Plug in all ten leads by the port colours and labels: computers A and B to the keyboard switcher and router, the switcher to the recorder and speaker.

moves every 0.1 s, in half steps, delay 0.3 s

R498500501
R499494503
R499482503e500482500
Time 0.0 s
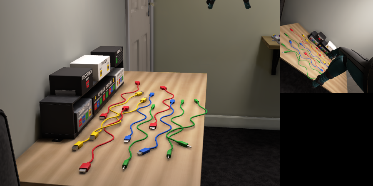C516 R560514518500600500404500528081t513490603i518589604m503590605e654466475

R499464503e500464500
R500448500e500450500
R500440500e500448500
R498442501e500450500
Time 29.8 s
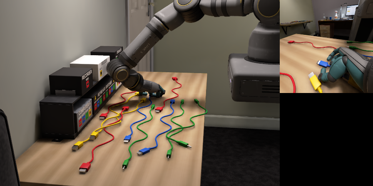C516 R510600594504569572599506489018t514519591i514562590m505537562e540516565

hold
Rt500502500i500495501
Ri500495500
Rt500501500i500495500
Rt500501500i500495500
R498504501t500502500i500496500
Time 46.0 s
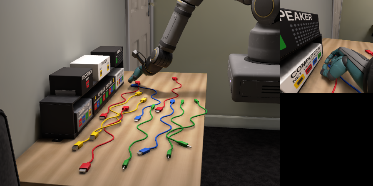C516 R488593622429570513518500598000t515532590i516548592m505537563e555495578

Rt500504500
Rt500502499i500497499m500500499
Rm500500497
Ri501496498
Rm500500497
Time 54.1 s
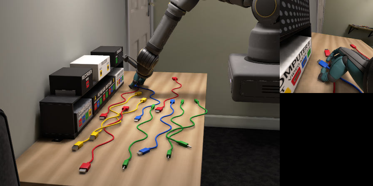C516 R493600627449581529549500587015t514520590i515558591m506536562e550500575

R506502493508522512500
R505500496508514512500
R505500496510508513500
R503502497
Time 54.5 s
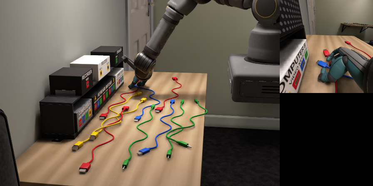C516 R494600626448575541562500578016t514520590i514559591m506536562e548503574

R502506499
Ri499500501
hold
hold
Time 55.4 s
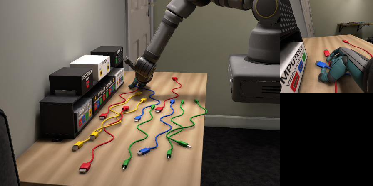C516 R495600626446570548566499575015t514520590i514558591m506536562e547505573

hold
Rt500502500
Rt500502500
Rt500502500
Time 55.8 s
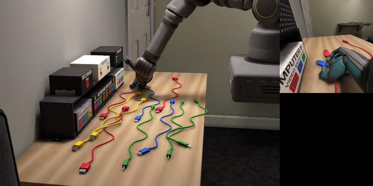C516 R495600626446570548566499575010t515525590i515557591m506536562e547505573

Rt500502500
hold
hold
Rt500501500
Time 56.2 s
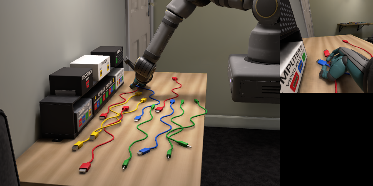C516 R495600626446570548566499575008t515527590i515558591m506536562e547505573

Rt500497500i500499500
Rt500501498i500496499m500500499
Rt501505497i501493498m500500497
Rt501508496i501491497
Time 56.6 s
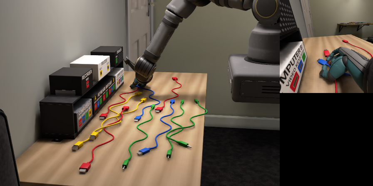C516 R495600626446570548566499575007t515528591i515558591m506536562e547505573

Ri501492497m500500497
Ri501492497m500500497
Rt501506497
Rt501507497m500500497
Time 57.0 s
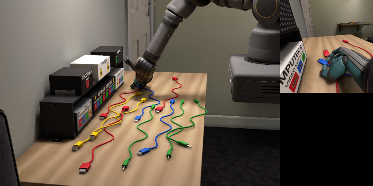C516 R495600626446570548566499575004t515529589i515555590m506536560e547505573

Ri501492497
Rm500500497
hold
hold
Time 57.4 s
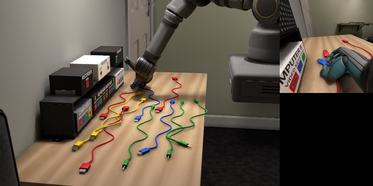C516 R495600626446570547566499575004t515529589i515554590m506537557e547505573

Rt501508496m500501499
hold
hold
Rt500503498i500495498m500500502
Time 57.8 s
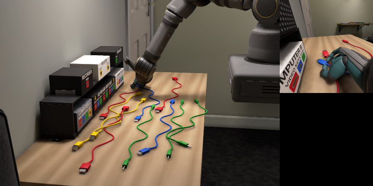C516 R495600626446570547566499575003t515529589i515554590m506537554e547505573

Rt500495500i500501500m500499506
Rt499491502i499505501m500499507
Rt499490503m500499506
R499502498t500493501i499506502m500500504
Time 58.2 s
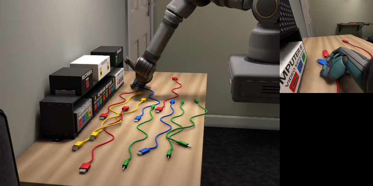C516 R495600626446570547566499575004t515529589i515554590m506537554e547505573

Rt500496500i499505502m499501503
Ri499505502m499501503
hold
R500500504t500501500
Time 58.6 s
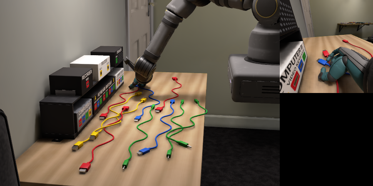C516 R494600626446570547566500576014t514520591i515557591m506536561e547505573

R496496506t500501500i499504502
hold
R497500503i499503501
R498504505i499501500m501500501
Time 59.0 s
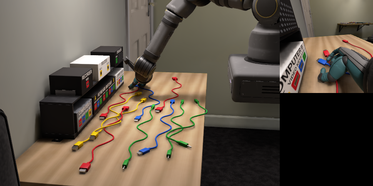C516 R494600626446570547566500575016t514519591i514559591m505537562e547505573

R496508506t500503500i500497500m501500500
Rt501505500i501495500m500500499
Ri501495500
Rt500502500i501494500
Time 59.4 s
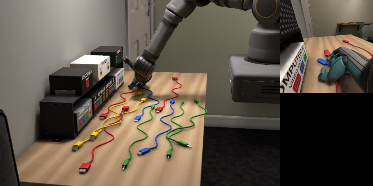C516 R494600626446570547566500575017t514520591i514561592m505537563e547505573

Rt500501500i501494500
Ri500494500
Rt500502500i500500499
Rt500502500i499501499
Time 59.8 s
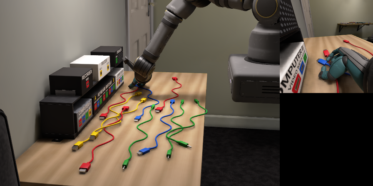C516 R494600627446570547566500575010t515524591i515557592m505537562e547506573

Rt500503500
hold
Rt500503500
hold
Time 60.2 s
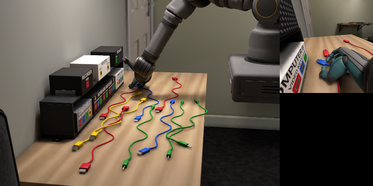C516 R494600627446570547566500575008t515526591i515556592m505537562e547506573

hold
hold
hold
Rt500502500
hold
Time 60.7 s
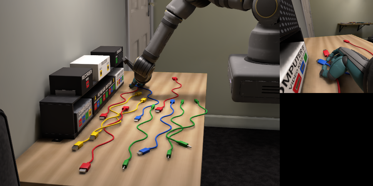C516 R493600627446570547566500576005t515529591i515556592m505537562e547506573

hold
Rt500499499i500497499
Rt500503497i501493497m500500498
Rt501507495i502490496m500500497
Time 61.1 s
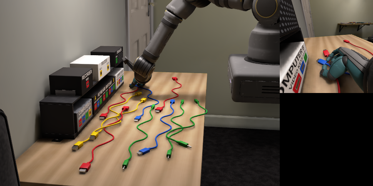C516 R493600627446570547566500576004t515530591i515556592m505537562e547506573

Ri502490496
Rt501508496m500500497
hold
Rm500500497
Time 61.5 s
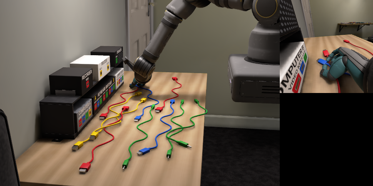C516 R494600627446570547566500575003t515530590i515554591m505537560e547506573

hold
Rm500500498
Rm500500498
hold
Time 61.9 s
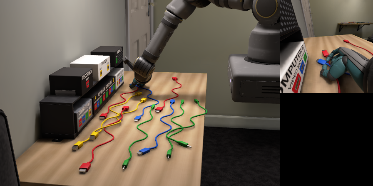C516 R494600627446570547566500575003t515530590i516554591m505537557e547506573

Rm500500498
hold
hold
hold
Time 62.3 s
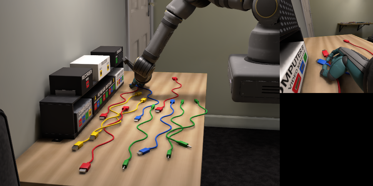C516 R494600627446570547566500575003t515530590i516554591m505537555e547506573

hold
R500494500
R500486500
R500468500
R502452499502498499500
R505438496507490497500
R512438492514480492500
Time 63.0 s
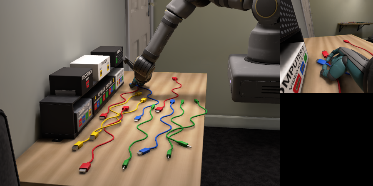C516 R494599627446570547566500575003t515530590i516554591m505537554e547505573

R517456488519470489500
R522478486519464489500
R524496485515460493500
R526500484508458499500
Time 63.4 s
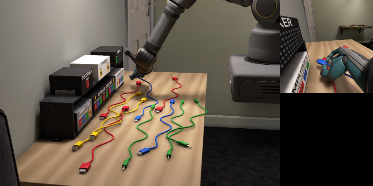C516 R494590626445569547561496579003t515530590i516554591m505537554e549496573

R526502484500456504500
R524502485492458506500
R520504486484460507500
R510504489477464508500
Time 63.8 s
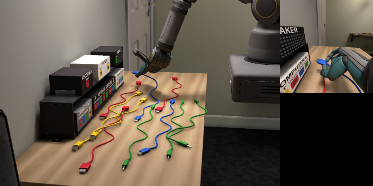C516 R498587624439568541543485589003t515530590i516554591m505537554e551491572

R484514494476470506500
R457522502482480504500
R443526506489488500500
R449522508
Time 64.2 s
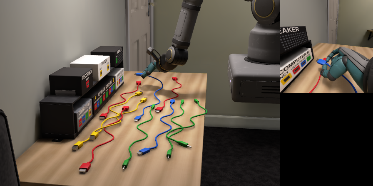C516 R502588620427567516517494598003t515530590i516554591m505537554e558487576

R463514506
R476508504
hold
hold
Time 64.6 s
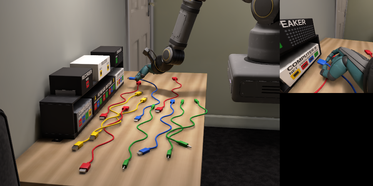C516 R493592620425566503507503600003t515530590i516554591m505537554e558491578

hold
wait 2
R496500502502502495500
R495498502504506489500
R492498501504508485500
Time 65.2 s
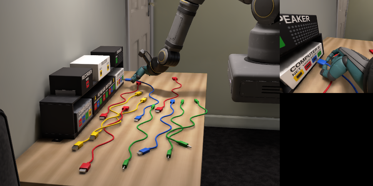C516 R490593621425566504507503600003t515530590i516554591m505537554e556493578

R493498503504508485500
R495498502
hold
hold
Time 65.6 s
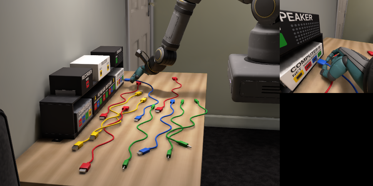C516 R490593621430571507510500599003t515530590i516554591m505537554e554492575

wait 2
R497500499502502499500
R496500500
R494500501
R495500502
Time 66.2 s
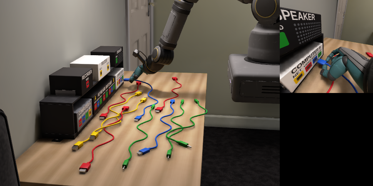C516 R489593622432573509512499599003t515530590i516554591m505537554e552492573

hold
R496498500
R494498501
hold
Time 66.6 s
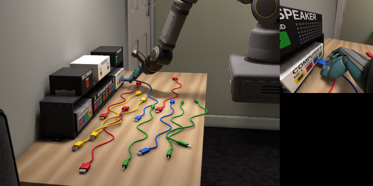C516 R489593622432573510513498599003t515530590i516554591m505537554e551492573

R494500501
hold
hold
hold
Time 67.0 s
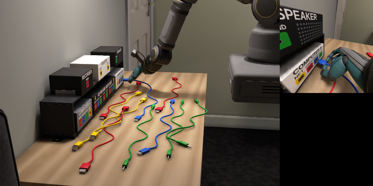C516 R488593622432573510513498599003t514530590i516554591m505537554e551492573

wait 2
R502500499
R507500497
R514500496
R516498497
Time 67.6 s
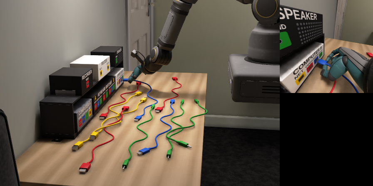C516 R488593622432573510513498599003t514530590i516554591m505537554e551493573

hold
Rt502509495i501491496m500501499
R496500502
R492500501
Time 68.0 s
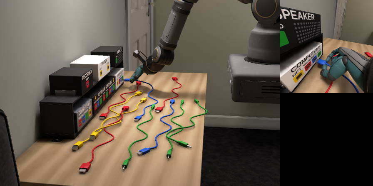C516 R490593621432573510513498599003t514530590i516554591m505537554e552492573

hold
hold
hold
hold
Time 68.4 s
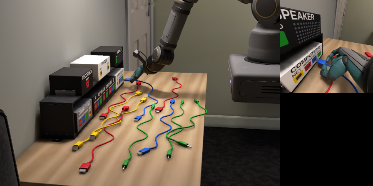C516 R490593621432573510513498599004t515530590i516553591m505538553e552492573

hold
R499498498499498498500
R499496498
R497496499
R496498500
R494498501
hold
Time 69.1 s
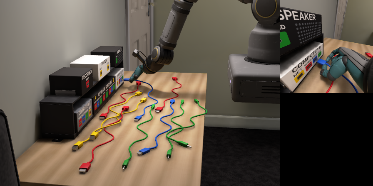C516 R489593621433574509512498599004t515530590i516553591m505538553e551491573

R496500500
R496500500
R494500501
hold
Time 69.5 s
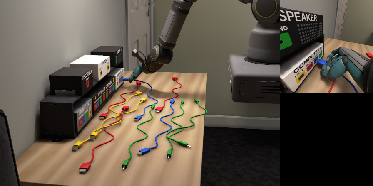C516 R489593621433574509512498599004t515530590i516553591m505538553e551491573

hold
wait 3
R495498502t501511494i501489495
Rt502517490i503484491
R490500502t502518489i503483490
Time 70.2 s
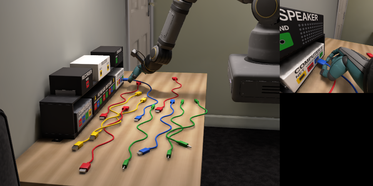C516 R488593621433574509512498599004t515530590i515553591m505538553e551492572

R489500500t503519488
Ri504482489
R491498500
hold
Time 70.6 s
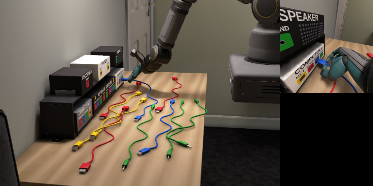C516 R488593621433574509512498599004t514530590i515553591m505538553e551492572

hold
hold
hold
hold
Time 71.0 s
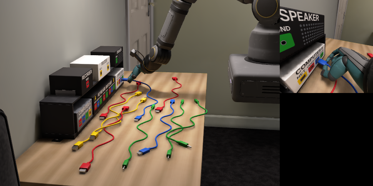C516 R487593621433574509512498599004t513530590i515554591m505538553e550492572

hold
R490498502
R489496505
hold
R489496505
R488498503
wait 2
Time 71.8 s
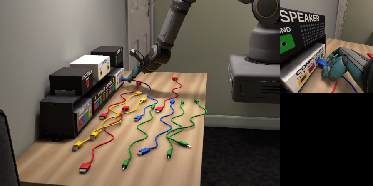C516 R487592622433574509512499599004t512530590i515554591m505538553e550492572

R489496505
hold
R487496506
hold
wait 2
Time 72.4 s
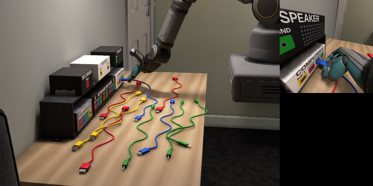C516 R487592622433574509512499599004t512530590i515554591m505538553e550492572

hold
R493498503t503510495i502490496
R496500502t501500500i500499500
Rt500499500i500501500
Rt500498500i500502500
Rt500498500i500502500
hold
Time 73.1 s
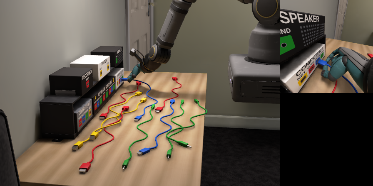C516 R487592622433574509512499599004t512530590i515554591m505538553e551492572

hold
Ri500499500
hold
hold
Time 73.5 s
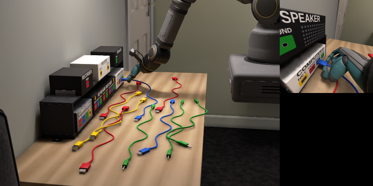C516 R486592622433573509512498599007t512527590i515555592m505538553e550492572

R505498502500504504500
R510498502499506507500
R514500502500510509500e510502513
R512502501499510507500
R509504500
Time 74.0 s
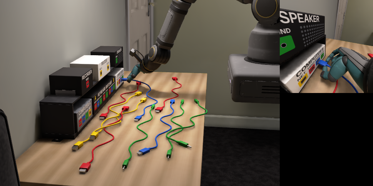C516 R487592622432573510513498599008t512527590i515555591m505538553e551492572

R503506501499502503500t501498500m500499504
Rm500500505
Rt502497500m500500505
R500500500m500500505
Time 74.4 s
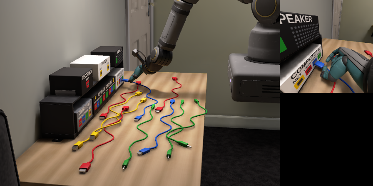C516 R489592622430570513518500598007t512527590i515555591m505538553e552493574

Rt501502500i500497500m500499505
Rt501504500i501495500
hold
Rt500503500i500495500
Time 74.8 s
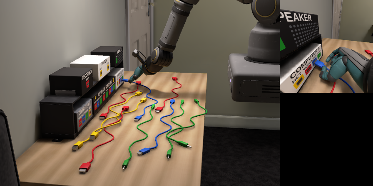C516 R489593623429570513518500598010t514524590i515555592m505538559e552493574

Ri500495500
Ri500495500
Rt500502500i501495500
Rt500500499i500498498
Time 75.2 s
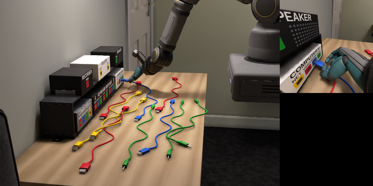C516 R489593622429570513518500598003t514528590i515549592m505537562e552493574

Rt501505497i501495496m500500498
Rt502509495i502492494m500500497
Rt502510495
Rt502511495i502491496m500500497
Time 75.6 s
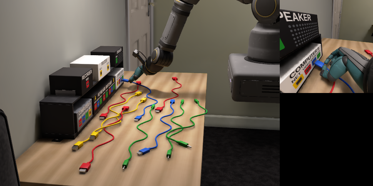C516 R489593623429570513518500598002t514527591i515547592m505537562e552493574

hold
Ri500494497m500500497
Rt501506498i498496499
Rt499501502i497501502m500500505
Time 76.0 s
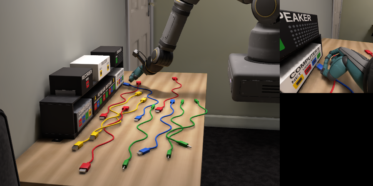C516 R489593623429570513518500598000t515532588i518542589m505537559e552493574

Rt500502502i499501502
Rt500503501
Rt501502499i501498499
R502498499500502500500t500500499i500499499
